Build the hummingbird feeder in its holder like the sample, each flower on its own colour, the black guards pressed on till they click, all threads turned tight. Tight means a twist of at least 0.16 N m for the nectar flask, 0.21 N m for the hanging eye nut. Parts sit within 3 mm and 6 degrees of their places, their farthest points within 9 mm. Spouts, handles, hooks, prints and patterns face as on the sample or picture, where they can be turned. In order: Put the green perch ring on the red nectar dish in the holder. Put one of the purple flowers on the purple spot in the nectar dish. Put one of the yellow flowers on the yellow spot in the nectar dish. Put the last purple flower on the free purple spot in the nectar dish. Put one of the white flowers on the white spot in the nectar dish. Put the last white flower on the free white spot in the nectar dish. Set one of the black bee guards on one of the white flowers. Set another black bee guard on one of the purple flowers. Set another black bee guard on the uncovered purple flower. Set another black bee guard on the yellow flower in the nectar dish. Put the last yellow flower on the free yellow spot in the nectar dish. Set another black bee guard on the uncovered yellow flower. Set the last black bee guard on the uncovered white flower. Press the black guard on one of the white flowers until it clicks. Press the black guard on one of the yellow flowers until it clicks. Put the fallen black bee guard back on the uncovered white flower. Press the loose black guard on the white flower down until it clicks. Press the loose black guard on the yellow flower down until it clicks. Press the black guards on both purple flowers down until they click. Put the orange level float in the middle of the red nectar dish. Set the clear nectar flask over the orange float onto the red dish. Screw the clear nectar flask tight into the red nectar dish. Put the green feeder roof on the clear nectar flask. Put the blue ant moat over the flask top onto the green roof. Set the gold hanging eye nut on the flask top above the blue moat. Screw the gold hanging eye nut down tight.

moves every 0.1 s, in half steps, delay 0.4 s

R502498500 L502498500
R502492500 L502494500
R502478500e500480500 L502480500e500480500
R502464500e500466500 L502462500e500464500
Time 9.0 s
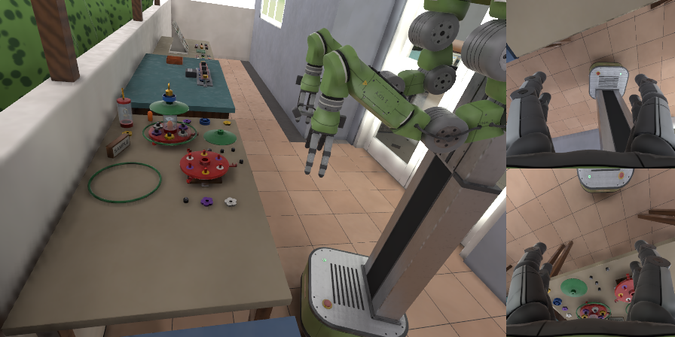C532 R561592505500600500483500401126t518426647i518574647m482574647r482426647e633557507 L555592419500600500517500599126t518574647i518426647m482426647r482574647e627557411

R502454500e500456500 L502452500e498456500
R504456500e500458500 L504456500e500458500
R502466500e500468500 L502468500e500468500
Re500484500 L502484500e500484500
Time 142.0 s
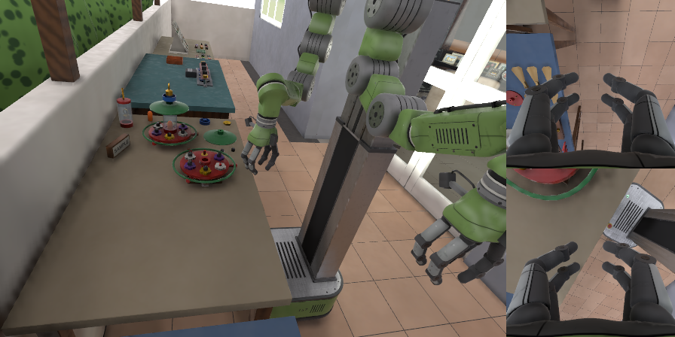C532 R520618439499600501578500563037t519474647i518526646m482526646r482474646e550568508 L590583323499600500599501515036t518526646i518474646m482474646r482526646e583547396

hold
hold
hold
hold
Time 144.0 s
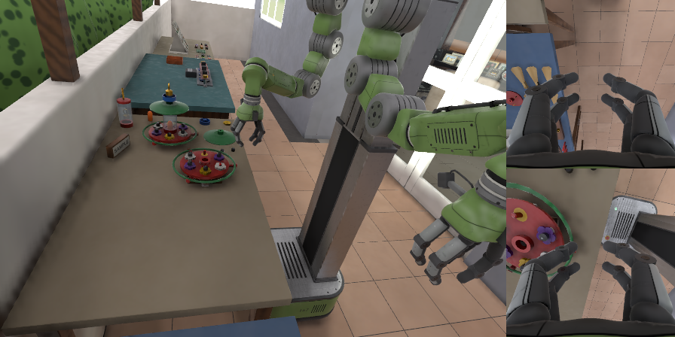C532 R508618485500600499593500536037t519474647i518526646m482526646r482474646e563572534 L589583323500600500599500515036t518526646i518474646m482474646r482526646e585547395

R472500614502522500500
R472502614502522502500
R473502616502520502500
R473504616502520500500
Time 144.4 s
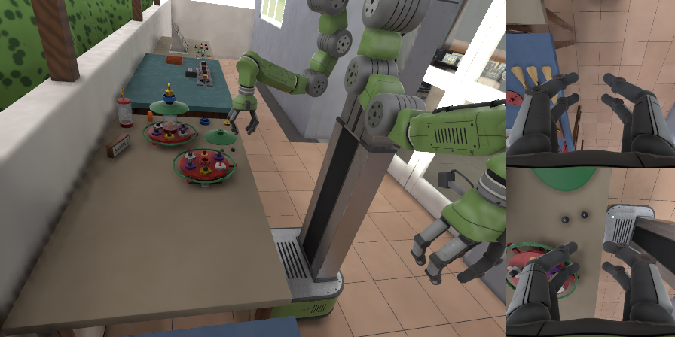C532 R503618508501600499597500523037t519474647i518526646m482526646r482474646e571571538 L589583323500600500599500515036t518526646i518474646m482474646r482526646e585547395

R474508614502520500500
R472516614502520500500
R472524612502520500500
R472532612502522500500
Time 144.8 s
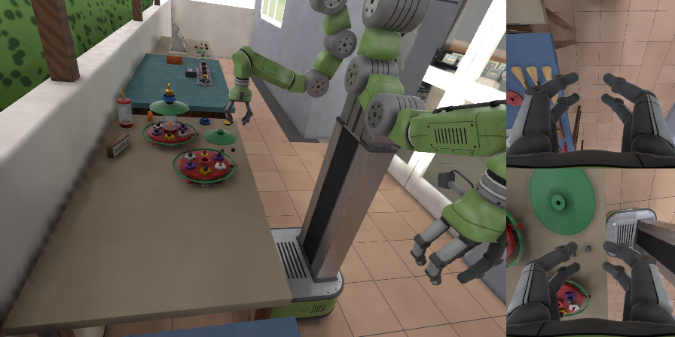C532 R498618531500600499600500508037t519474647i518526646m482526646r482474646e573571536 L589583323500600500599500515036t518526646i518474646m482474646r482526646e585547395

R474540608502522500500
R475544606504520500500
R477548600504520500500
R478546592502520500500
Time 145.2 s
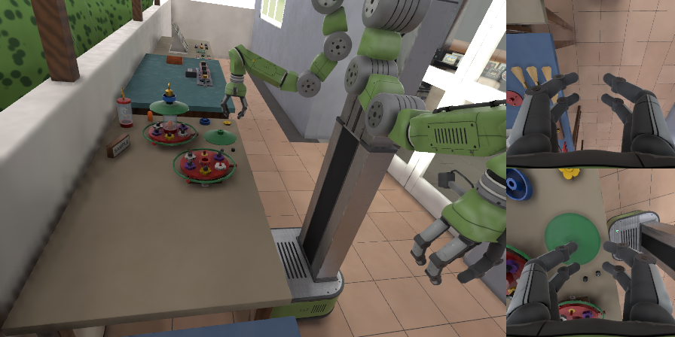C532 R492622553500600499600500493037t519474647i518526646m482526646r482474646e567571535 L589583323500600500599500515036t518526646i518474646m482474646r482526646e585547395

R482540578502520502500
R485530563502520502500
R489522545502518502500
R493514531502512500500
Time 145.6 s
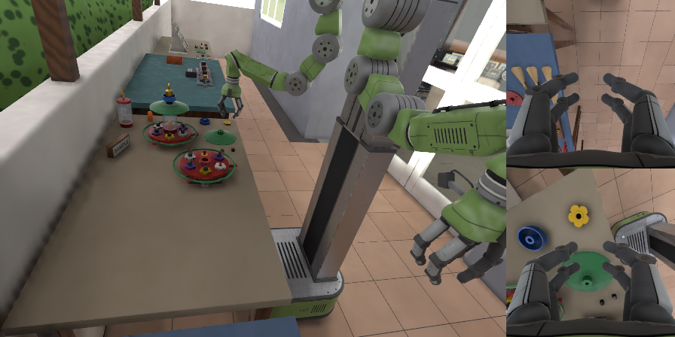C532 R488631573501600499598499479037t519474647i518526646m482526646r482474646e557573539 L589583323500600500599500515036t518526646i518474646m482474646r482526646e585547395

R498506516500506500500
R499502506
hold
hold
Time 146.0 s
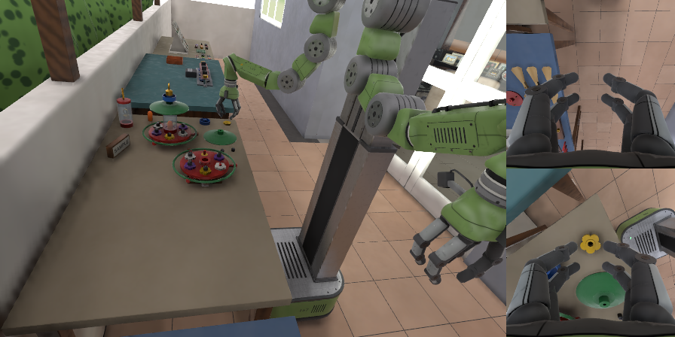C532 R485637585500600500594500466037t519474647i518526646m482526646r482474646e550573544 L589583323500600500599500515036t518526646i518474646m482474646r482526646e585547395

R504512500502500500500
R508526499
R508536497
R506536499
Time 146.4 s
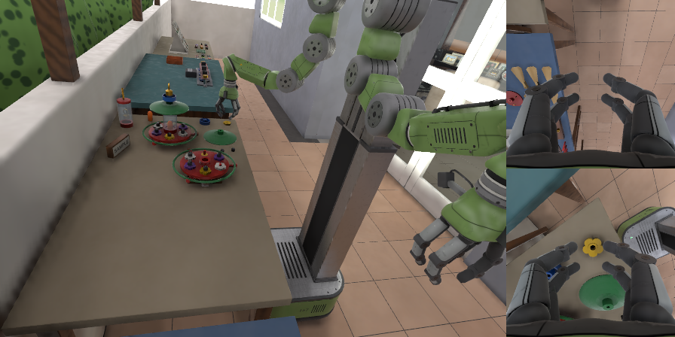C532 R484638586500600499594500465037t519474647i518526646m482526646r482474646e549573545 L589583323500600500599500515036t518526646i518474646m482474646r482526646e585547395

R504530500
R502520502
hold
hold
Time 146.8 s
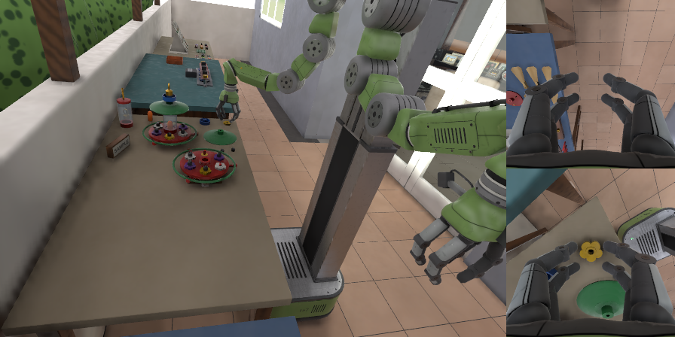C532 R485643586500600500593500465037t519474647i518526646m482526646r482474646e550573545 L589583323500600500599500515036t518526646i518474646m482474646r482526646e585547395

R502500500
hold
Rt500503500i500498500m500498500r500502500
R500500502t500508500i500492500m500492500r500507500
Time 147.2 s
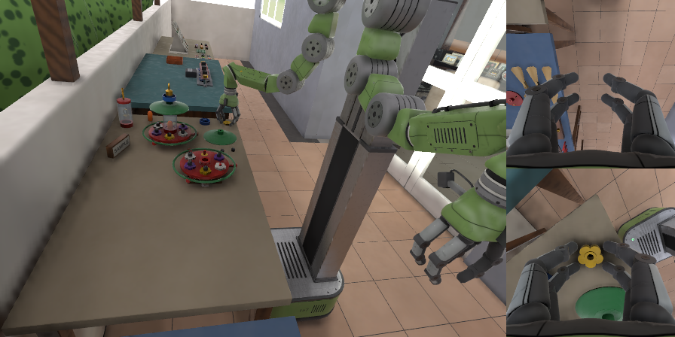C532 R486647586500600500593500464037t519474647i518526646m482526646r482474646e550574545 L589583323500600500599500515036t518526646i518474646m482474646r482526646e585547395

R500502502t500512500i500488500m500489500r500511500
Rt500512500i500488500m500489500r500511500
Rt500505500i500493500m500490500r500510500
Rt500503498i500495498m500495498r500503498
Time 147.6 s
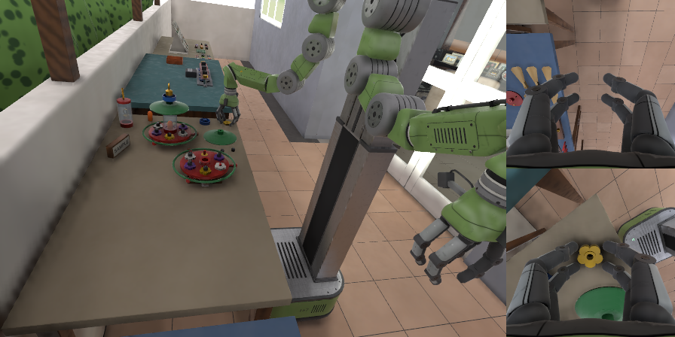C532 R486647586500600500593500465034t519475647i518525646m482526646r482475646e550574545 L589583323500600500599500515036t518526646i518474646m482474646r482526646e585547395

Rt500508496i500487494m500488494r500510495
Rt500513494i500480491m500481491r500518492
Rt500514494r500519492
hold
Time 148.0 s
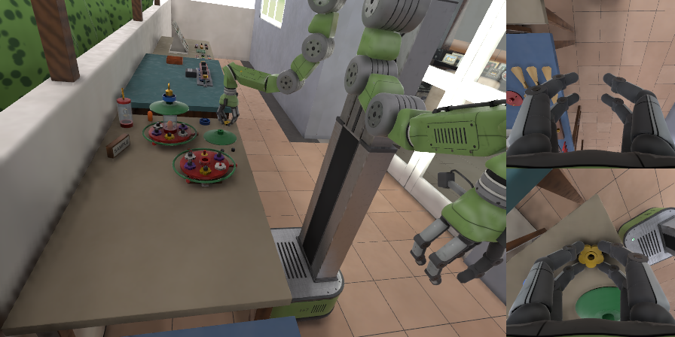C532 R486647586500600500594500465019t519483648i518518648m482519648r482482648e550574545 L589583323500600500599500515036t518526646i518474646m482474646r482526646e585547395

R502498502
R502492502t499512495
R502484500
R502476500
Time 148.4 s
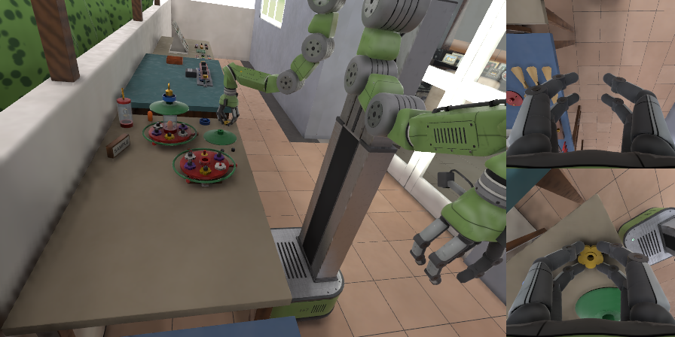C532 R485647586500600500594500465016t519484646i518517646m482517646r482483646e550574545 L589583323500600500599500515036t518526646i518474646m482474646r482526646e585547395

R502474500
R500482502
hold
hold
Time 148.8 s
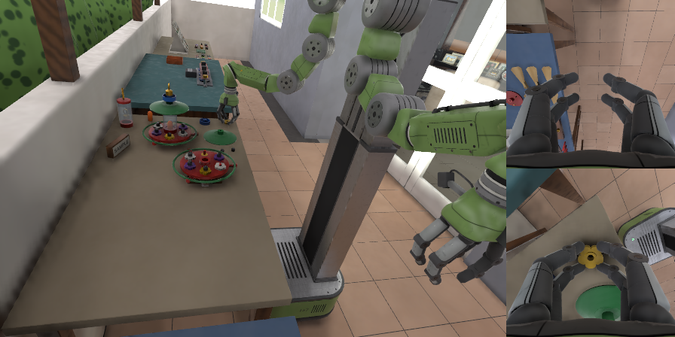C532 R486645586500600500594500465017t519484646i518517646m482517646r482483646e550574545 L589583323500600500599500515036t518526646i518474646m482474646r482526646e585547395

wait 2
R501488490500488500500
R499476474500478500500
R495460457500468500500
R494452445500464500500
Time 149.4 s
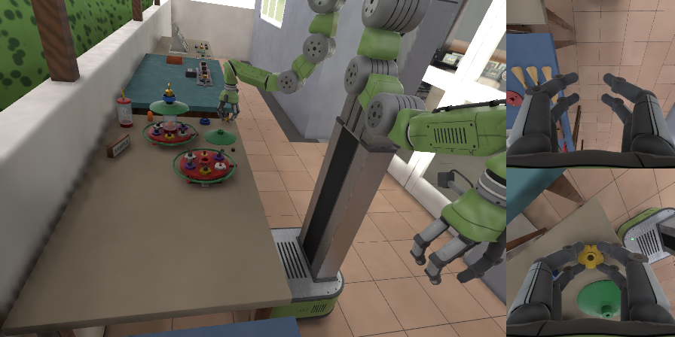C532 R485642586500600500594500465017t519484646i518517646m482517646r482483646e550574544 L589583323500600500599500515036t518526646i518474646m482474646r482526646e585547395

R491444437500462502500
R491442431498462500500
R490446428498462500500
R490452426498460500500
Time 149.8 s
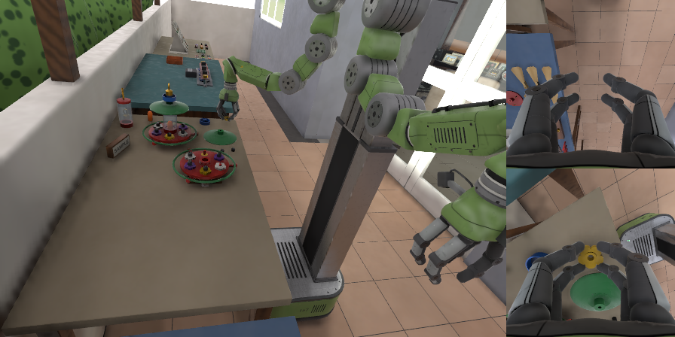C532 R485638581500600501597500477017t519484646i518517646m482517646r482483646e552573543 L589583323500600500599500515036t518526646i518474646m482474646r482526646e585547395

R488462420498462500500
R489470416498462500500
R489482414498462500500
R487490412498462500500
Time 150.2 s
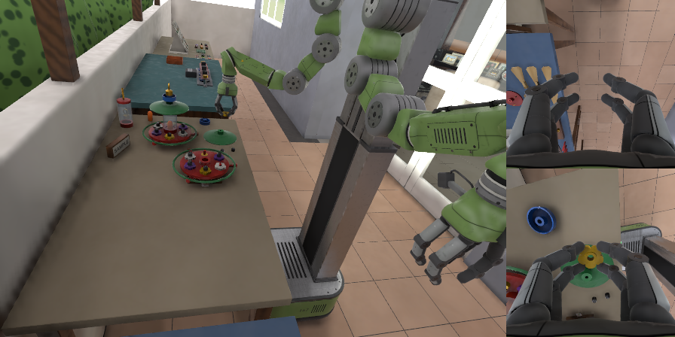C532 R483626567499600501600501504017t519484646i518517646m482517646r482483646e555572539 L589583323500600500599500515036t518526646i518474646m482474646r482526646e585547395

R488498410498462500500
R488500410498462500500
R487500412498462500500
R487498412498462500500
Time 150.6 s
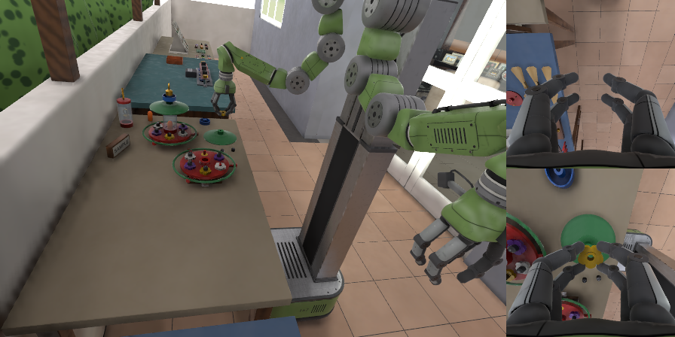C532 R480620549499600501595501532017t519484646i518517646m482517646r482483646e556570537 L589583323500600500599500515036t518526646i518474646m482474646r482526646e585547395

R488500410498462500500
R488500410498462500500
R489500412498460500500
R489498412498460502500
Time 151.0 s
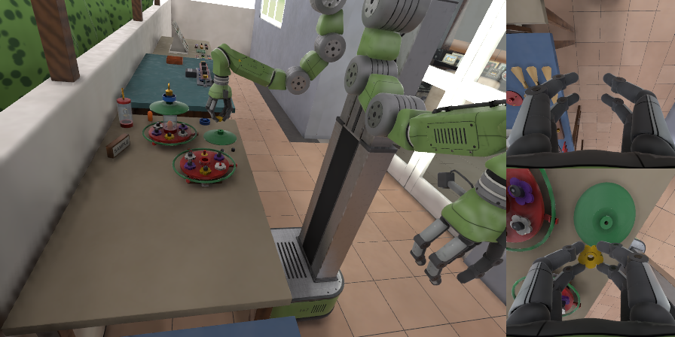C532 R477619528500600501581500559017t519484646i518517646m482517646r482483646e552569534 L589583323500600500599500515036t518526646i518474646m482474646r482526646e585547395

R489498412498462502500
R489498416498462500500
R490498423498462500500
R491498433498462500500
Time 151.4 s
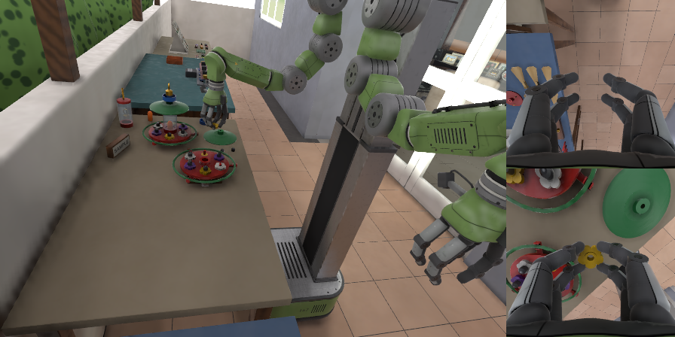C532 R474620511500600501564499577017t519484646i518517646m482517646r482483646e548569531 L589583323500600500599500515036t518526646i518474646m482474646r482526646e585547395

R492498447498462502500
R495498457498464502500
R497498470498470500500
R498498480500478500500
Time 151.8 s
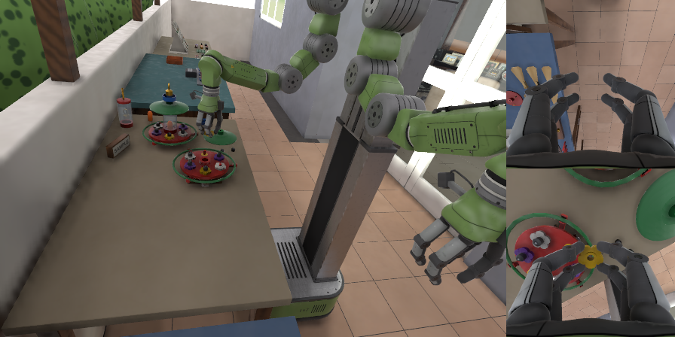C532 R472619492500600500537500593017t519484646i518517646m482517646r482483646e540566524 L589583323500600500599500515036t518526646i518474646m482474646r482526646e585547396

R501500492500488500500
hold
hold
hold
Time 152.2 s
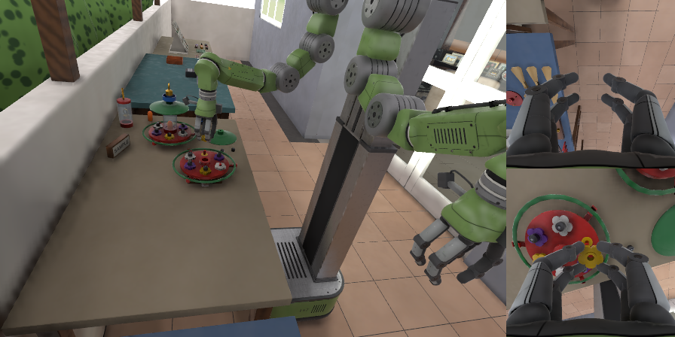C532 R470619484500600500516500599017t519484646i518517646m482517646r482483646e538565521 L589583323500600500599500515036t518526646i518474646m482474646r482526646e585547396

R502516502
R500532502498502502500
R500544502
R500542502
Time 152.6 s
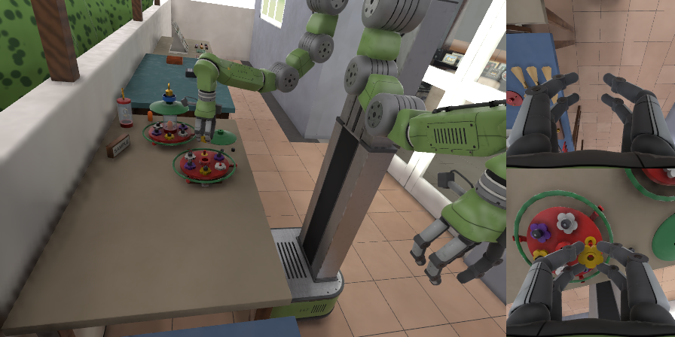C532 R470619482500600500511500599017t519484646i518517646m482517646r482483646e537565520 L589583323500600500599500515036t518526646i518474646m482474646r482526646e585547396

R502536502
R502528502
R502526502
R502526502
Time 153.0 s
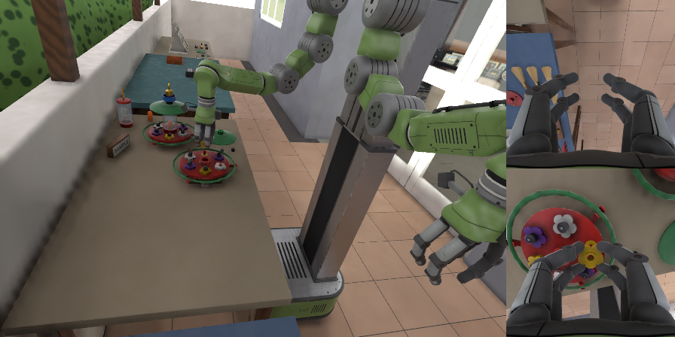C532 R470626482500600499512501599016t519484646i518517646m482517646r482483646e537566520 L589583323500600500599500515036t518526646i518474646m482474646r482526646e585547396

R502518502
hold
hold
hold
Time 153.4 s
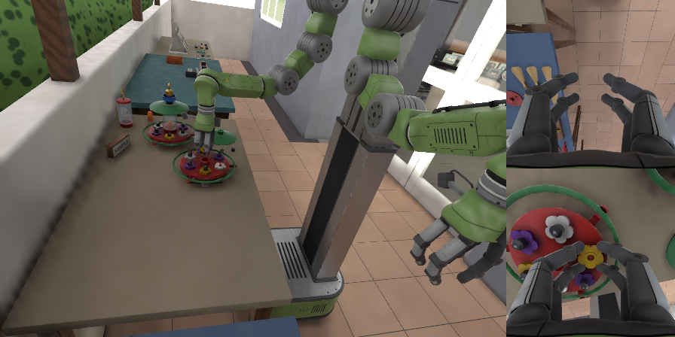C532 R470633482500600499512501599017t519484646i518517646m482517646r482483646e538568520 L589583323500600500599500515036t518526646i518474646m482474646r482526646e585547396

R502500502t500506498i500491497m500491498r500509497
Rt500500501i500499500m500499500r500501500
Rt500499500i500501500m500501500r500499500
Rt500499500i500501500m500501500r500499500
R502492502t500498499i500502499m500502499r500498499
R502482502t500498500i500503500m500503500r500498500
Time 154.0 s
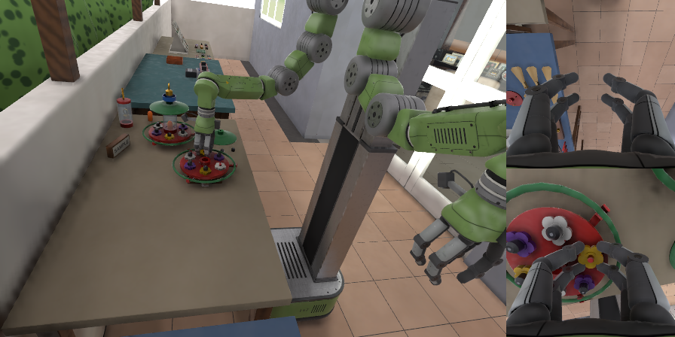C532 R470634482499600499512501599017t519484646i518517646m482517646r482483646e538568520 L589583323500600500599500515036t518526646i518474646m482474646r482526646e585547396

R502470502t500490500i500509500m500510500r500491500
R502464502
R502454502m500506500r500494500
R502446504t500498500m500502500
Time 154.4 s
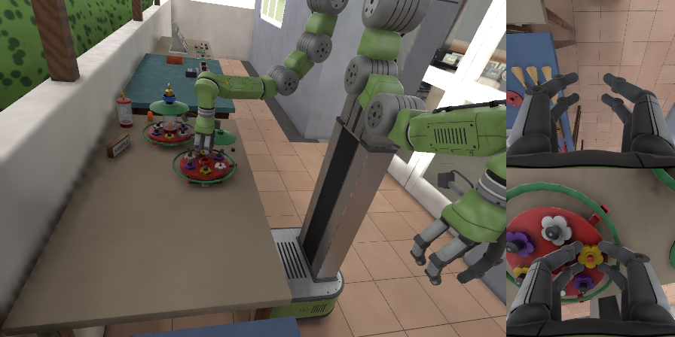C532 R470634482499600499512501599021t519481647i518519646m482519646r482480646e538568520 L589583323500600500599500515036t518526646i518474646m482474646r482526646e585547396

R510442517500494500500
R520440534502488498500
R534440554502482498500
R545444569500478500500
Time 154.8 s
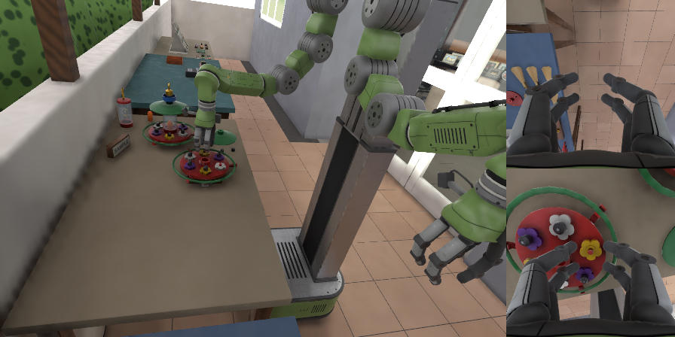C532 R470627482499600499512501599039t519472647i518527646m482528646r482473646e538567521 L589583323500600500599500515036t518526646i518474646m482474646r482526646e585547396

R553466584500476500500
R557496589500476498500
R550540578502476498500
R538574560502476498500
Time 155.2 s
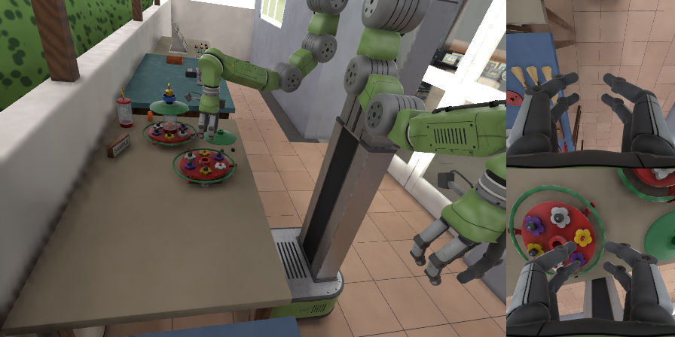C532 R474615488499600499505501600040t519472647i518528646m482528646r482472646e542565524 L589583323500600500599500515036t518526646i518474646m482474646r482526646e585547396

R526592543502476498500
R519590532500476500500
R516576524500476500500
R512560519500478500500
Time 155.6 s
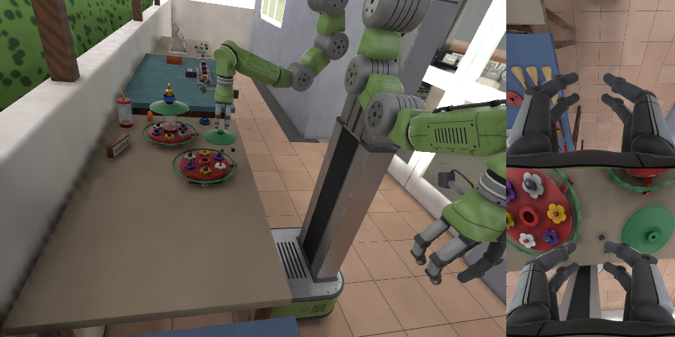C532 R484613504499600499488501599040t519472647i518528646m482528646r482472646e555566532 L589583323500600500599500515036t518526646i518474646m482474646r482526646e585547395

R510544515500482502500
R507528511500486502500
R505514507
hold
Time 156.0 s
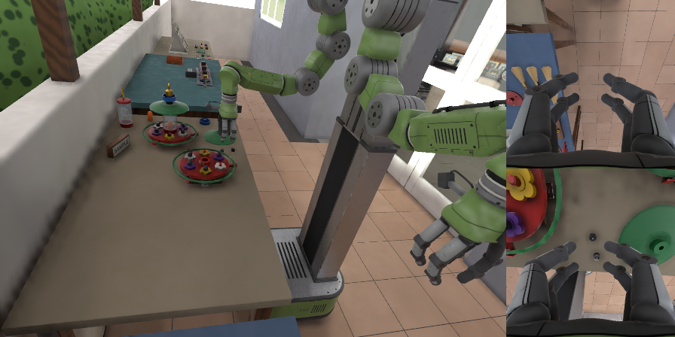C532 R488631511500600499471501596040t519472647i518528646m482528646r482472646e562570534 L589583323500600500599500515036t518526646i518474646m482474646r482526646e585547395

hold
hold
R500512502t500506500i500495500m500496500r500504500
R500526502502500500500
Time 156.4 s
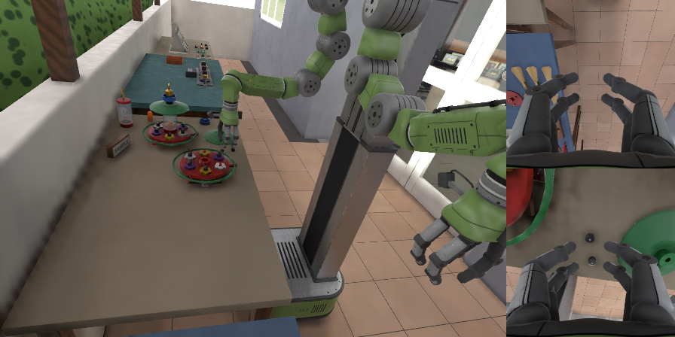C532 R490638513500600499461501592040t519472647i518528646m482528646r482472646e564571535 L589583323500600500599500515036t518526646i518474646m482474646r482526646e585547395

R500534502m500496500r500504500
R498534500i500497500m500496500r500504500
R500528500t500503499i500497499
R500520500t500501500i500499500m500499500r500501500
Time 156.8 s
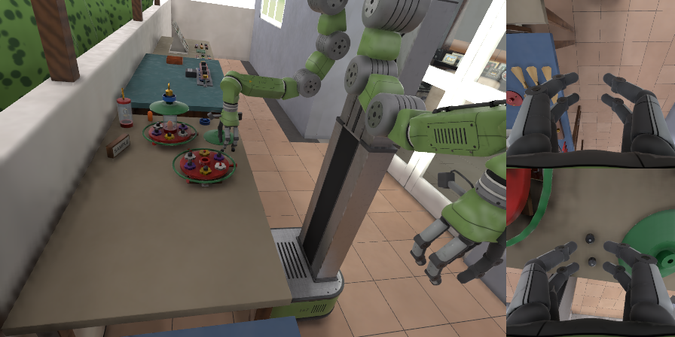C532 R490640513500600499461500592035t519475647i518526646m482526646r482474646e564571535 L589583323500600500599500515036t518526646i518474646m482474646r482526646e585547395

Rt500503499i500497499m500498499r500502499
R502502502t500499500i500500501m500499500r500500501
Rr500500501
Rm500500501
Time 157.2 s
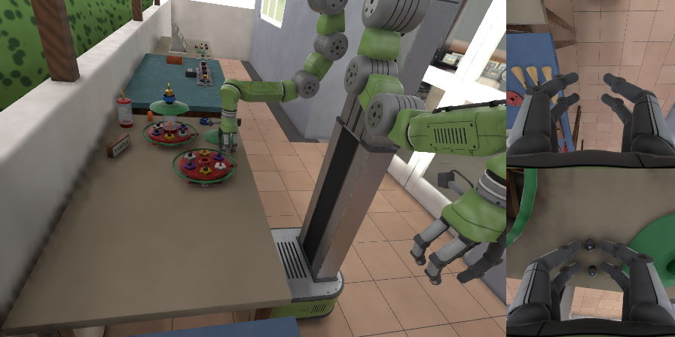C532 R489646513500600500461500592027t519479646i518522646m482522646r482478646e563572535 L589583323500600500599500515036t518526646i518474646m482474646r482526646e585547395

Rt500502501i500498500m500499501r500502500
Rt500508501i500492500m500493501r500508500
R502502502t500510500i500495500m500490500r500506500
Rt500506500i500495500m500494500r500506500
R502502502i500494500m500495500r500506500
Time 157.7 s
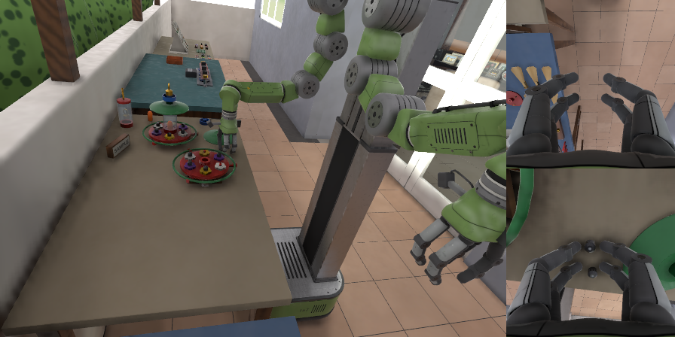C532 R489647513500600500462500592027t519479646i518522647m482521646r482478647e563573535 L589583323500600500599500515036t518526646i518474646m482474646r482526646e585547395

Rt500505498i500491497m500494497r500507497
Rt500510496i500485494m500488495r500512495
Rt500514493i500481491m500484492r500515492
hold
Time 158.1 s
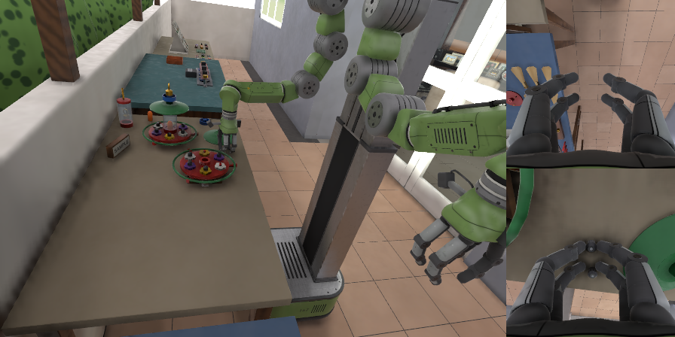C532 R489647513500600500462500592015t519486647i518517647m482514647r482484647e563573535 L589583323500600500599500515036t518526646i518474646m482474646r482526646e585547395

Rt499512495i500484493m500492497r500508497
R500498502t499508497i500489496m500498499r500502499
R500492502t500507498i500491497m500499500r500500501
R500482502m500499500r500501500
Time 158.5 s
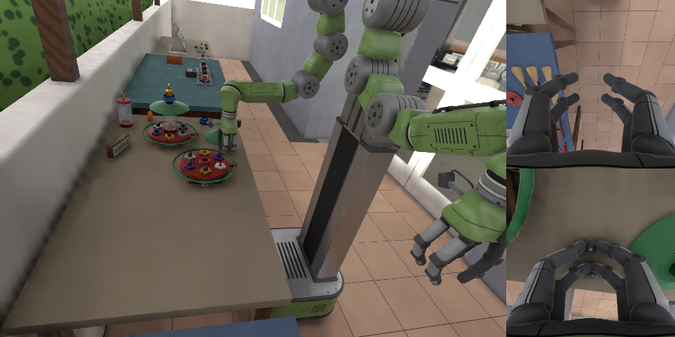C532 R489647513500600500462500592011t519487647i518514647m482506644r482494643e563573535 L589583323500600500599500515036t518526646i518474646m482474646r482526646e585547395

R502470502
R502462502
R500448502500508500500
R500436500500520498500
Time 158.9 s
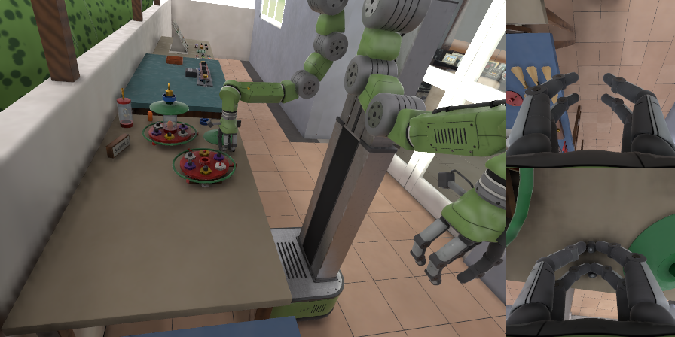C532 R489646513500600500462500592012t518487647i518515647m482506644r482493644e563573535 L589583323500600500599500515036t518526646i518474646m482474646r482526646e585547395

R498420498500528498500i500489496m500497499r500503499
R495412489500534500500t500509496i500487495m500496498r500505498
R484424464500536500500t500511495i500486494m500494497r500506497
R472448439500536498500t500512495i500484493m500492496r500508496
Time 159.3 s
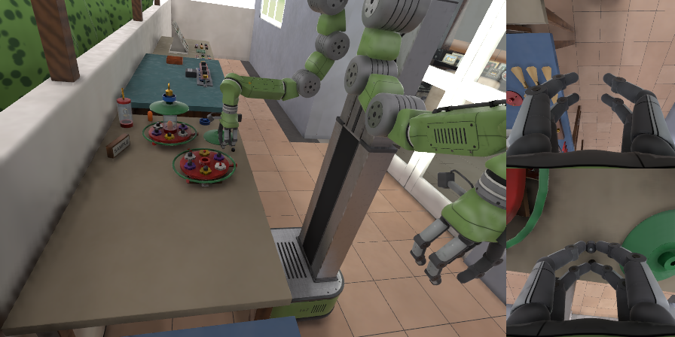C532 R490639513499600500463500593012t519487647i518515647m482507644r482493644e564571535 L589583323500600500599500515036t518526646i518474646m482474646r482526646e585547395

R462474420500534498500t500510496i500486494m500494497r500505497
R457490413498534500500t500506498i500490497m500499500r500501500
R461500417498536500500t500507497m500498499
R466500428498536500500t500509497i500488496m500496499r500504499
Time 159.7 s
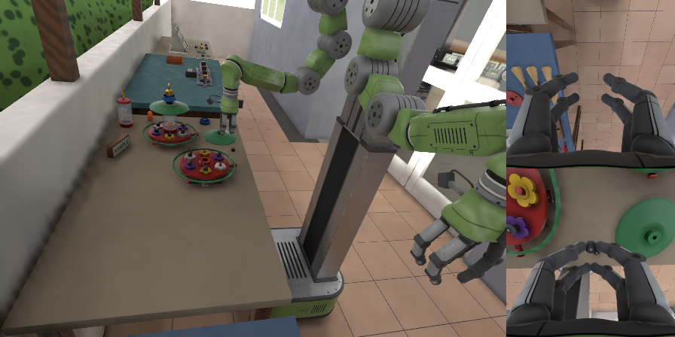C532 R488623510499600500485500599012t519487647i518515647m482506644r482493644e561568534 L589583323500600500599500515036t518526646i518474646m482474646r482526646e585547395

R474498441498536502500t499510496i500485494m500494497r500506497
R481498454498534502500t499511495i500483493m500493496r500508496
R485498468500528502500t500512494i500481492m500491495r500509495
R490498479500520500500t500508497i500487495m500497499r500504499
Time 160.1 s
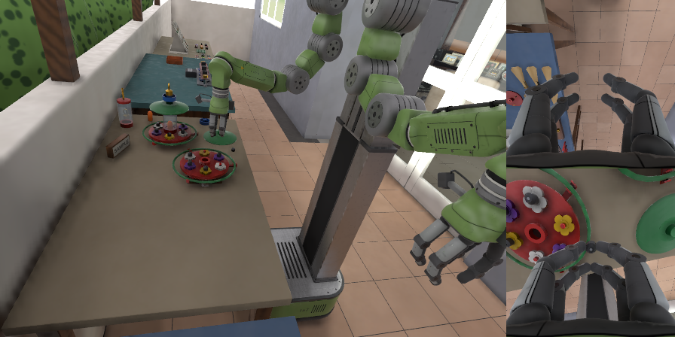C532 R480619493500600500510499599012t519487647i518515647m482506644r482493644e548567527 L589583323500600500599500515036t518526646i518474646m482474646r482526646e585547395

Rt500506498i500490496m500499500r500501500
R500500500498504500500
hold
R502498502
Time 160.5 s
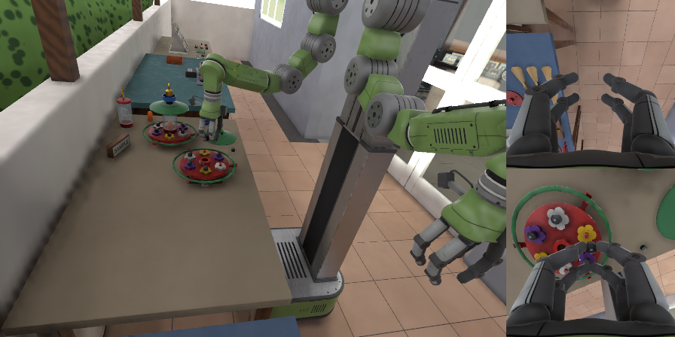C532 R474619481500600501535499594011t518488646i518515647m482505643r482494643e540566520 L589583323500600500599500515036t518526646i518474646m482474646r482526646e585547396

R502500502
R500516502
R498532502
R500542502
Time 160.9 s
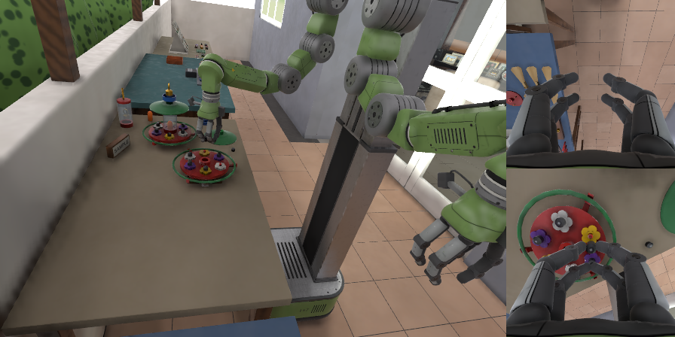C532 R474619481500600500538500593012t518487647i518515647m482506644r482493644e540566520 L589583323500600500599500515036t518526646i518474646m482474646r482526646e585547396

R500542502500500502500
R502532502
R502522502
R502514502
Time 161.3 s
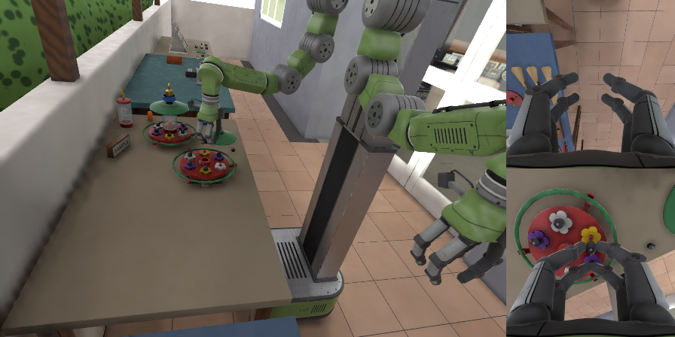C532 R474623480500600500538500593012t518487647i518515647m482506644r482493644e539567520 L589583323500600500599500515036t518526646i518474646m482474646r482526646e585547396

R502512502
R502506502i499490497
hold
R502500502i499490496
